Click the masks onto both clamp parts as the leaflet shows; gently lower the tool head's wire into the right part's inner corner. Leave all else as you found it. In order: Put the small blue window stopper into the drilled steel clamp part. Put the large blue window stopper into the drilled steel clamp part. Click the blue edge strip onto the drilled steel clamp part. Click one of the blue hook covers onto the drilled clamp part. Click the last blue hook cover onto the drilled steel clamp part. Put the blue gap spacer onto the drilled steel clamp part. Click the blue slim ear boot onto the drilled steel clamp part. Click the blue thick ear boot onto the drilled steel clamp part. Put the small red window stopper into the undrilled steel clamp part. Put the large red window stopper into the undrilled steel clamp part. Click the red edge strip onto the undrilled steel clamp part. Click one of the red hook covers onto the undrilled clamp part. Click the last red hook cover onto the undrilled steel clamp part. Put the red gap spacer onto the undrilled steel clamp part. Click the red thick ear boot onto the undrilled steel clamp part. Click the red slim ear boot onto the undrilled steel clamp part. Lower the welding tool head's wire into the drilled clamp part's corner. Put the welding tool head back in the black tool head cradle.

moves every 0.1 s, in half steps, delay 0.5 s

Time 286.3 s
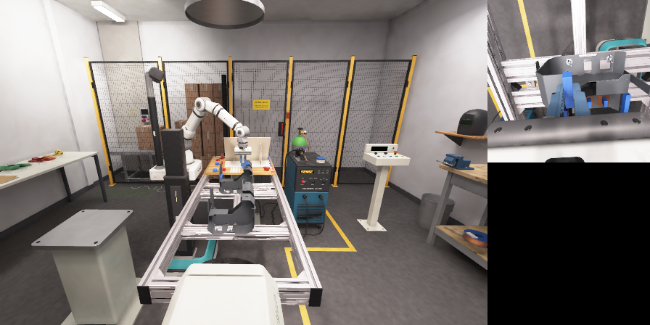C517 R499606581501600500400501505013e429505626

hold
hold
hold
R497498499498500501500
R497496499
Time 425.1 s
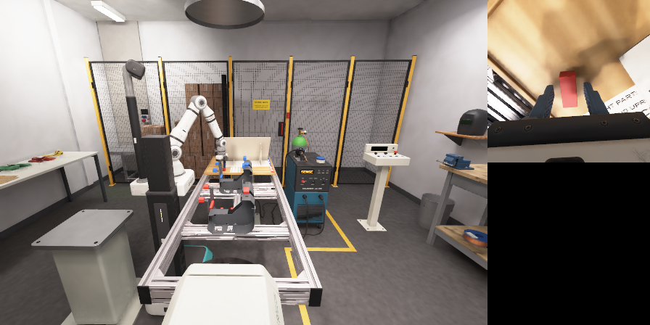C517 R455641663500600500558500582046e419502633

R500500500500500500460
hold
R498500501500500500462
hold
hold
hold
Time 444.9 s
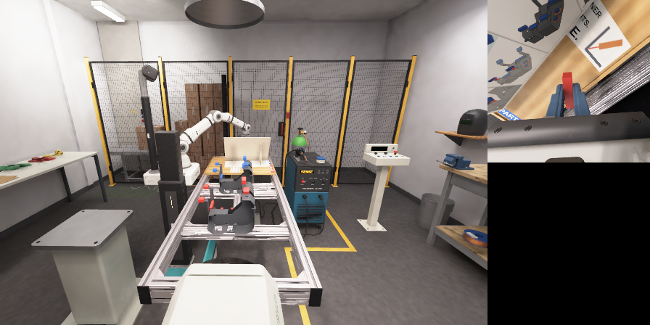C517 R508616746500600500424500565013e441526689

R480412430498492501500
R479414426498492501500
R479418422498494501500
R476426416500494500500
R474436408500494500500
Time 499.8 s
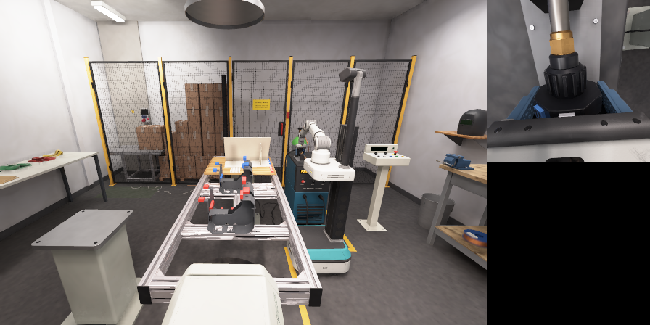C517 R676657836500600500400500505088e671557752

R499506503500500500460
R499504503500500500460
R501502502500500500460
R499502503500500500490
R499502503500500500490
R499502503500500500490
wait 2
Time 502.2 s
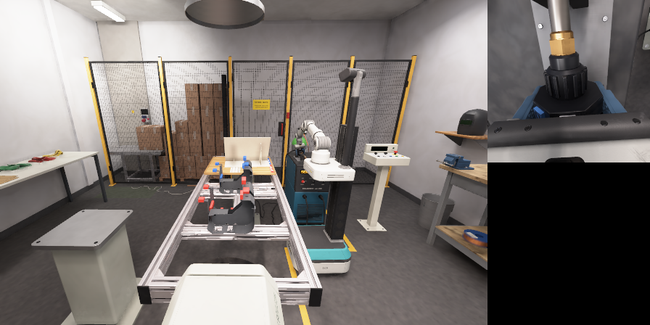C517 R678656836523597501403523504078e664556752

R500454496508506465500
R496446491510506464500
R486428480513510467500
R473414466516512473500
R462406452515510480500
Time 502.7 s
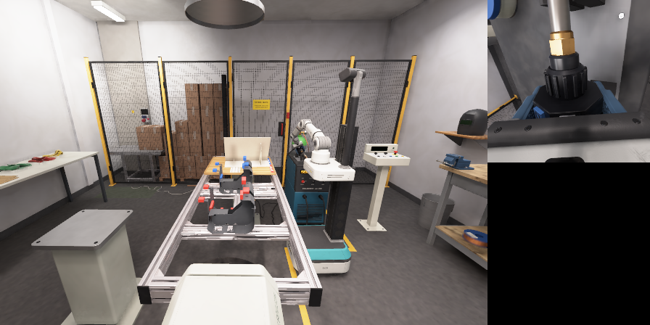C517 R679648835552586503415551507078e655554751

R455410442514510487500
R450414435513510494500
R446418432512510497500
R445422431510508498500
R444426427508508498500
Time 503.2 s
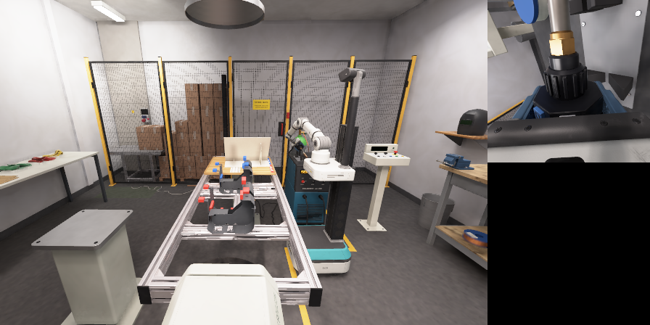C517 R676633831574567506433572516078e647545746

R441432426509510500500
R440434424509510500500
R437438423508510498500
R436444420508510498500
R435448418508512498500
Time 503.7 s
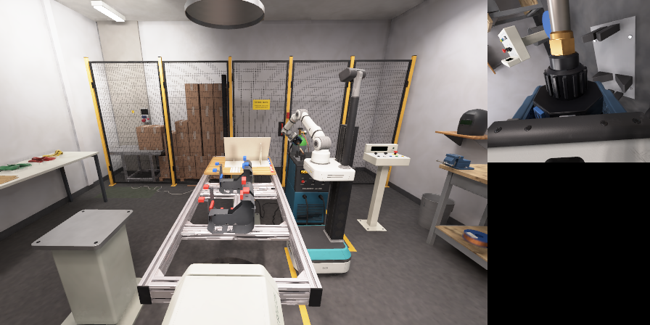C517 R663614814578563505438575525078e640525734

R435452418508512498500
R434454416506512499500
R435458413506512499500
R436460411506514499500
R438462410506514499500
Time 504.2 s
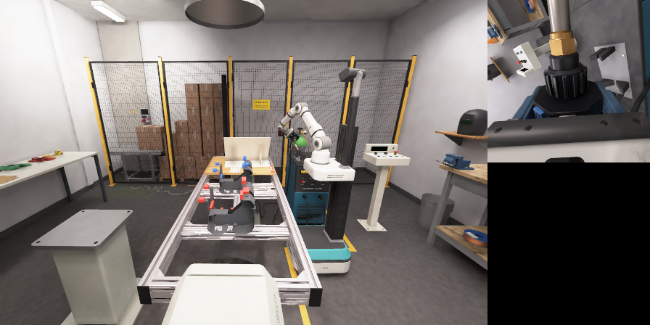C517 R648600794579562501441574533078e634512720

R439466407505514497500
R441468406505514497500
R441468404505516497500
R445468402504518498500
R447470401504518498500
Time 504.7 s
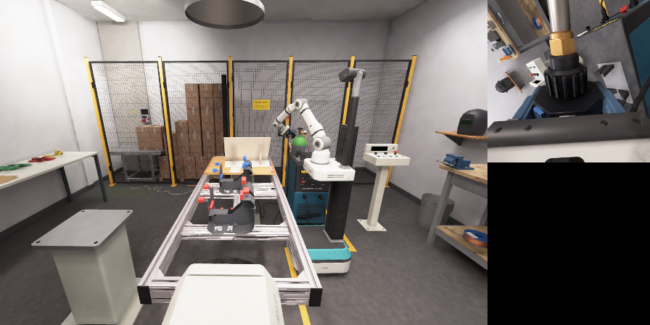C517 R632590772579561494446573541078e629504707

R449470400506518499500
R451470397505518497500
R455470395505520497500
R459474393504522498500
R461472393504522498500
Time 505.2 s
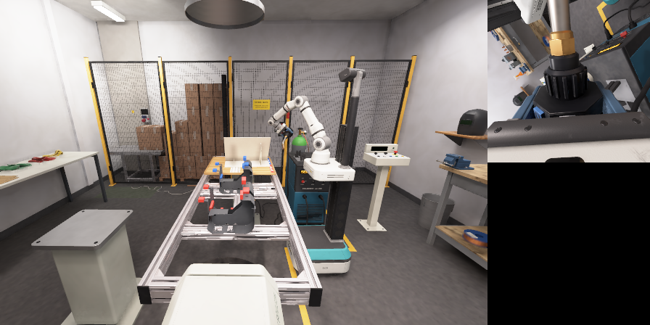C517 R618583748578561484453573550078e626499696

R462472392505522497500
R465472393507524497500
R467472392507526497500
R469472391506526495500
R466472390506526495500
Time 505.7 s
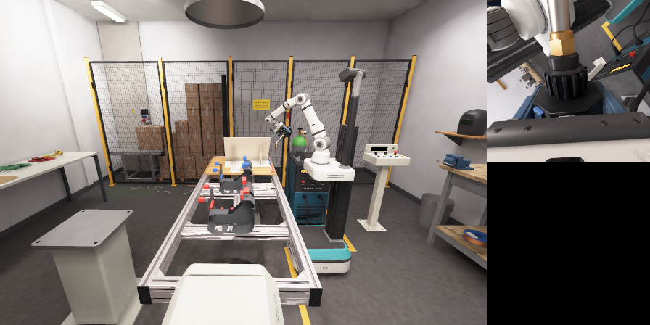C517 R607577721574561472463572559078e626495685

R462474392507528492500
R453476396510530489500
R443480403512530488500
R431484413513528485500
R421492427513526485500
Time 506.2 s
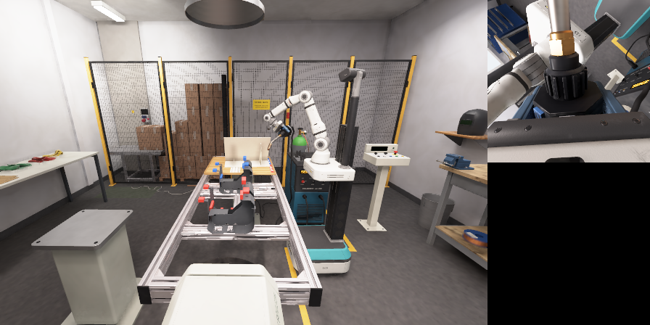C517 R599572694568562460477569569078e630490674

R420500443513522485500
R425508458513516485500
R433512470512510488500
R443512478508508489500
R456512486507504492500
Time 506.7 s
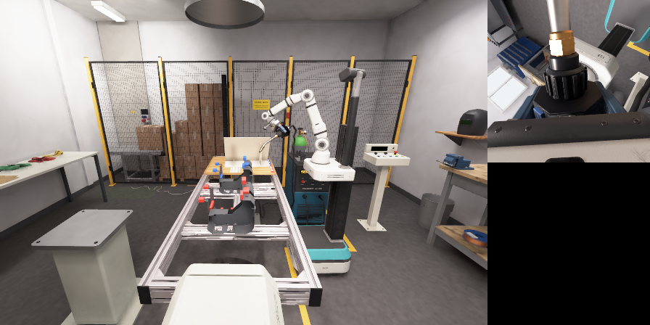C517 R585568669562561451501562578078e626491669

R466508489506502493500
R477504493
R486500498504502494500
hold
R500492500502500495500
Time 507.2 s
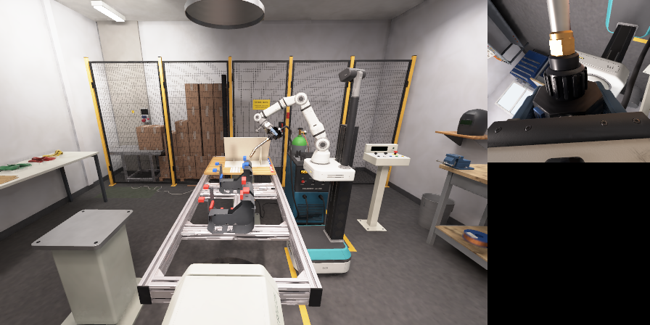C517 R568572660561562450514553583078e613497668

R502490499501498493500
hold
R501492502503500492500
R501492502
hold
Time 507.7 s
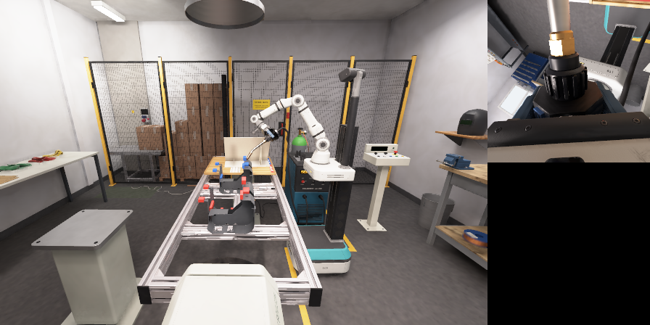C517 R563575659561562451515551584078e610499668

hold
hold
hold
hold
hold
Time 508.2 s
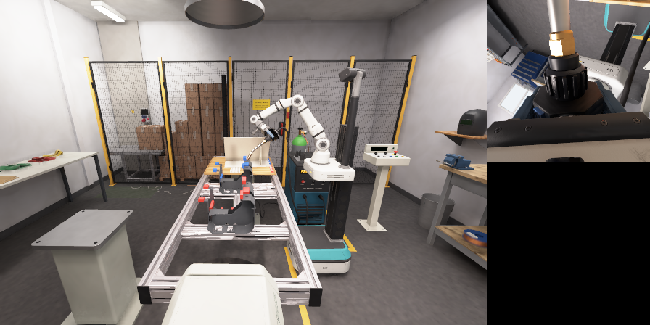C517 R563575659563561452516551585078e609499668

hold
hold
hold
hold
hold
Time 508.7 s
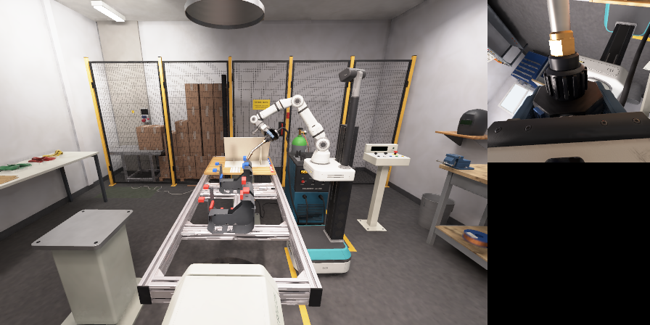C517 R563575659563561452515551585078e609499668

hold
R500494500499498494500
R495500498497498493500
R489512494495496494500
R481522493493496494500
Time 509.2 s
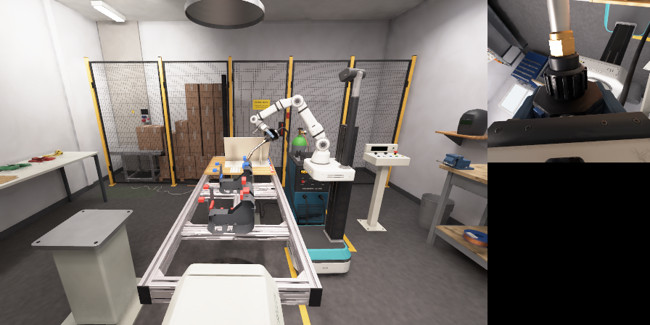C517 R563575659563561452516551585078e609499668

R475532490490494494500
R468540488489492494500
R465544486491490495500
R462544485496490495500
R464542484498488496500
R464540484501488497500
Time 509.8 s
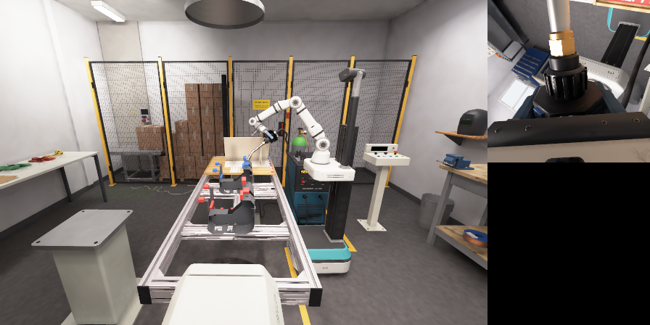C517 R560580657565557450514556582078e602504669

R463542487502488499500
R465544488502486499500
R468546493500486500500
R470546497498486501500
R474546501495488503500
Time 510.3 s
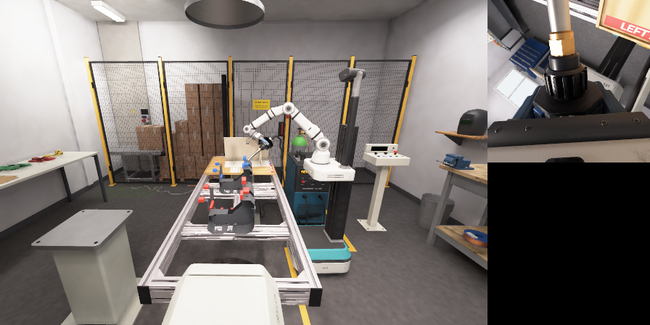C517 R550593653570553453506562578078e588517668

R478544501494490501500
R483542501494492501500
R484538499495492503500
R488536497493492503500
R489532496493494503500
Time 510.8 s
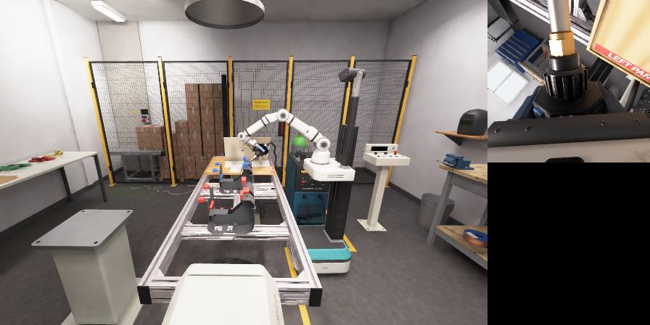C517 R541607650574554460494564576078e578531665

R492524497495496503500
R493512499499496503500
R497500499
hold
hold
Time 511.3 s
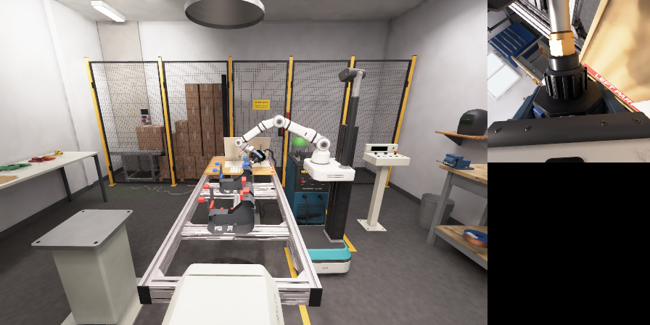C517 R537619650575553461487570570078e572541665

hold
hold
hold
R503490501
R503490501501498497500
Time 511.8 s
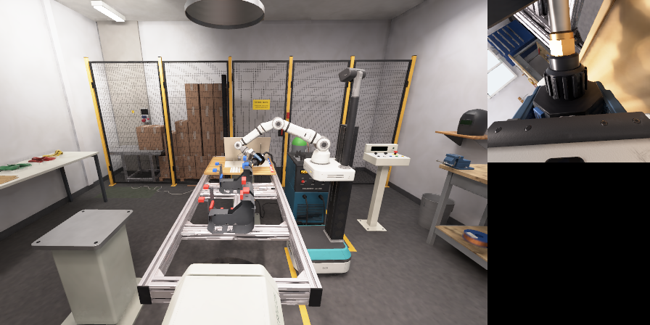C517 R535623649574554461484571568078e572543665

hold
hold
hold
hold
R501492502
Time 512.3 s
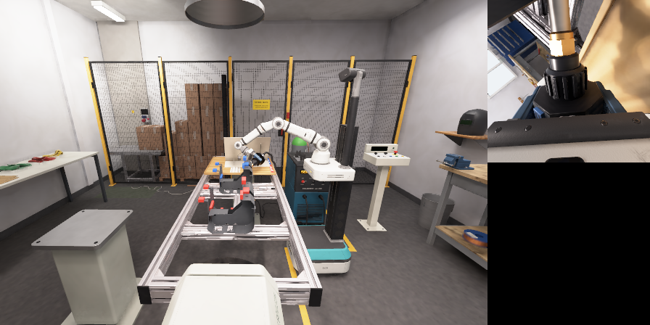C517 R536623649574554461484571568078e572542665

R501494502
R500496500
R500498500
R501498497
R502498499
R502496499
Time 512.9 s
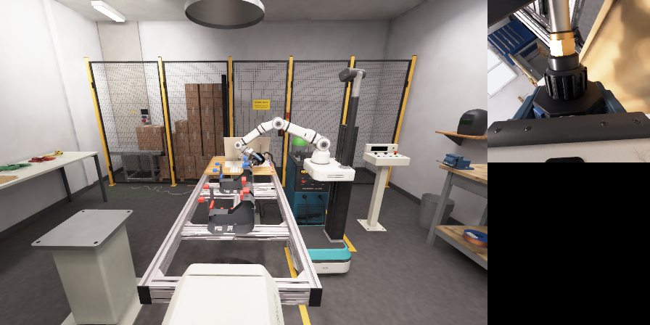C517 R536623649575554461484572568078e572543665

R500496500
R500496500
R500496500
R500496500
hold
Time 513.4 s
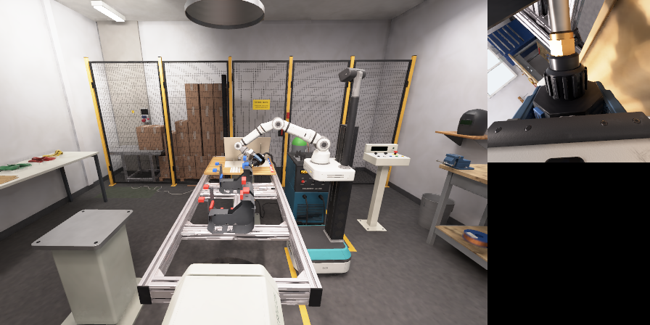C517 R536624649575554461484572568078e571543665

R500494500
R501494497
R501496497
hold
hold
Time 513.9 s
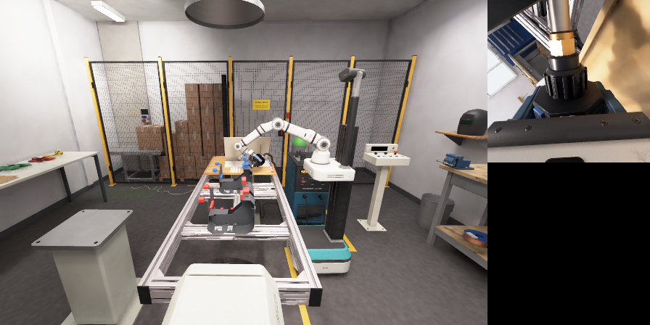C517 R536625648575554461484572568078e571544664

hold
hold
hold
hold
hold
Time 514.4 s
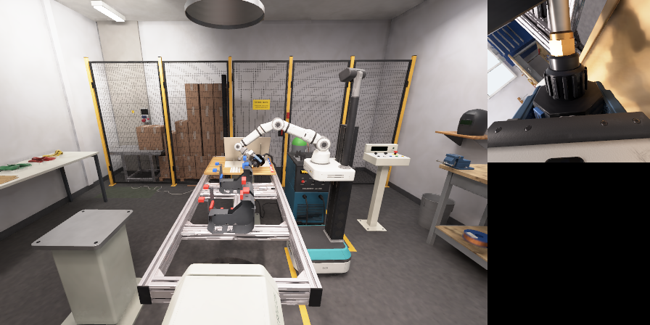C517 R536626648574554461483572567078e571544664

hold
hold
R500494500
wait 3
R501490502
R501484506
R504476509505500497500
R508466512507502497500
R511458510511504495500
R512452507514506493500
R513448505514506493500
R516446506514506493500
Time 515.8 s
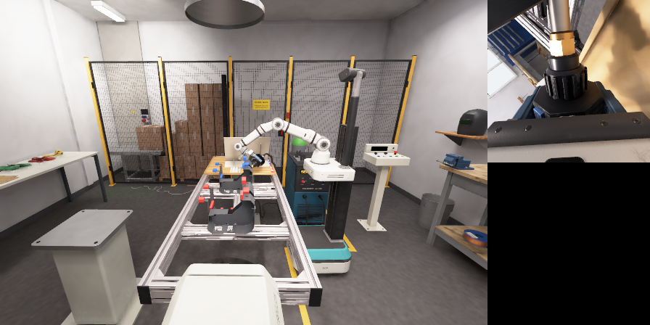C517 R536624648574554461484572568078e571543665

R519444507514506493500
R519442509514508493500
R525438510514508493500
R530432512514510493500
R535426512514512493500
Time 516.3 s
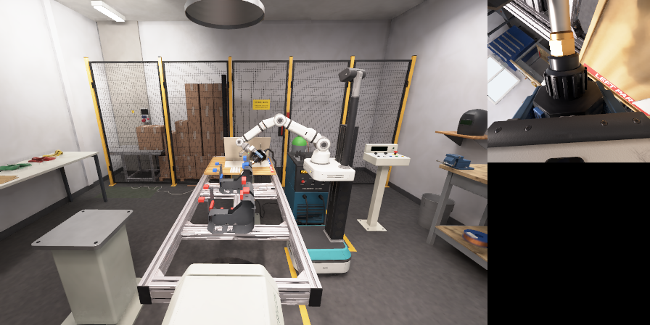C517 R539614650573556462490565575078e576534665

R540422514513512494500
R546424518508512494500
R551426520505510496500
R554432521501508497500
R556436520499508498500
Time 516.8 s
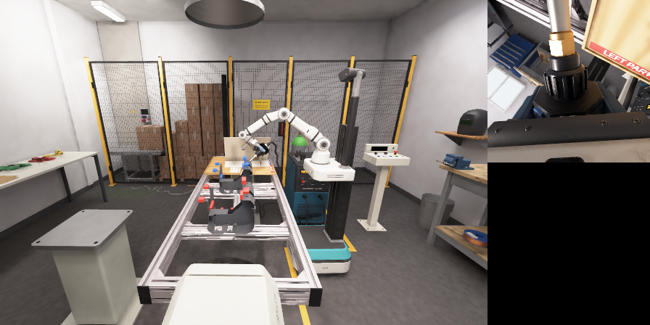C517 R545600653571558461498557582078e585521666

R559440521497506499500
R560442525496502502500
R563446530494498505500
R565450536492496506500
R567458544491492504500
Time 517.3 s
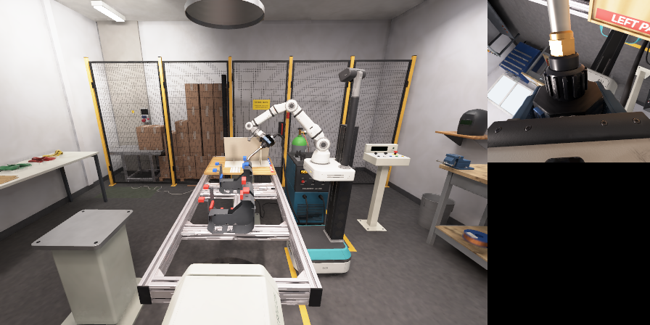C517 R558584657567560456505556583078e601506668

R566468551493490503500
R561478560494486505500
R557488564494484505500
R553496570495484503500
R551502575496484500500
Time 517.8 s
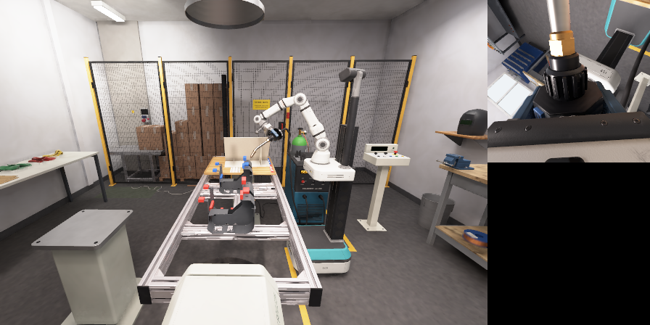C517 R574573665562561452499563578078e618495669

R551510584497482499500
R551516589499480498500
R546518589498480496500
R541518587498480496500
R538520586500482496500
